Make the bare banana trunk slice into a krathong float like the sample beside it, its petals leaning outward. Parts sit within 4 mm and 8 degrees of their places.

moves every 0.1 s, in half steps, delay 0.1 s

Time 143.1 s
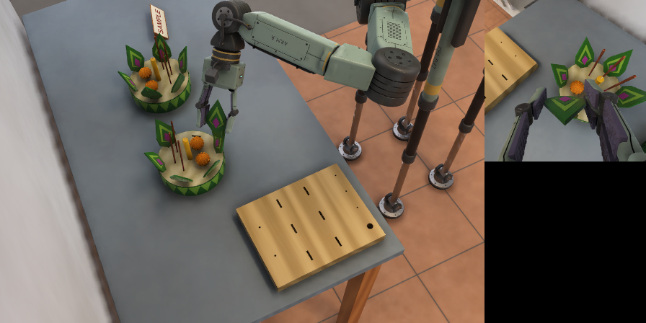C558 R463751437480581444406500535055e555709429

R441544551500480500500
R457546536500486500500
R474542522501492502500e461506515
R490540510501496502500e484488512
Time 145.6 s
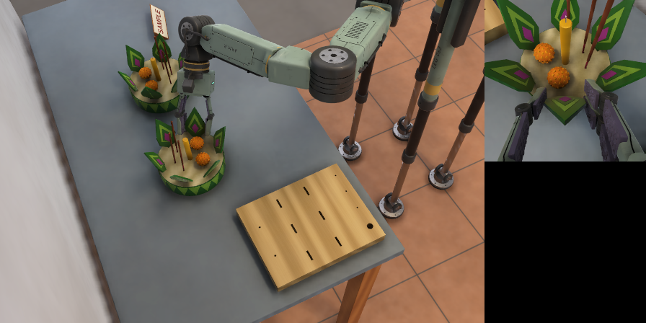C558 R448775449489581442402500518055e530713435

hold
hold
R500500500500500500506
hold
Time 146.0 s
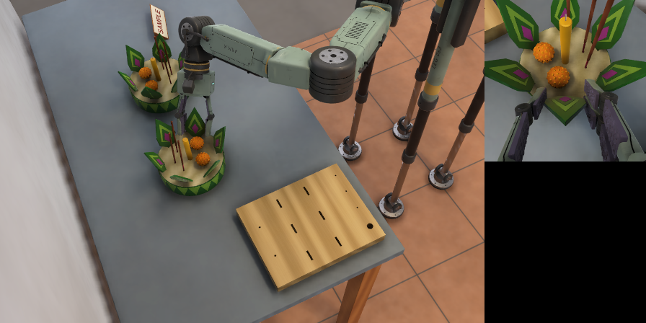C558 R448775449489581442402500518055e530714435

hold
hold
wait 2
R502488509
R505474519
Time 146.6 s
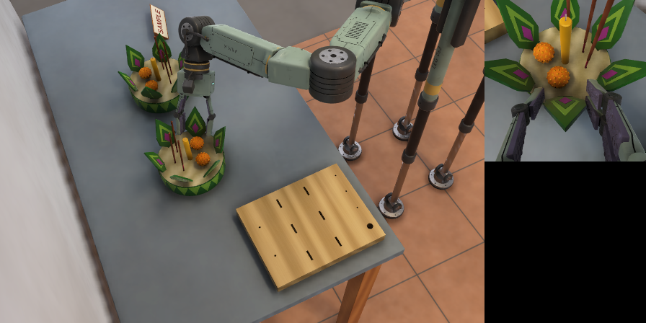C558 R448775450489581442402500518061e530714435

R506458531
R505450536
R505456532
R504464525
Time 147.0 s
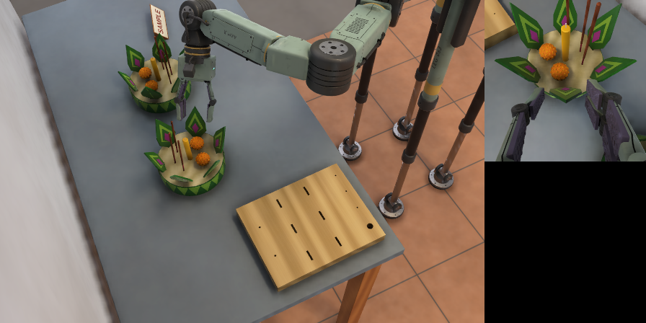C558 R450766456488581442402499519061e529710437

R503470513502502499500
R502470506502506499500
R501460492500512500500
R501448479500520500500
